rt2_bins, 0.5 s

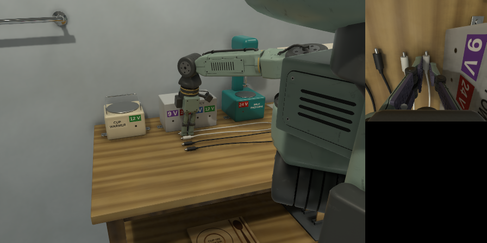R 831 -170 21, 15 1 -99, 94 -31 14, 13. Base. Camera 32 341 458, 78 -48 -39, -54 -84 -3

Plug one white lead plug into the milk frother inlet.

0 127 126 138 127 125 125 255 128 128 128
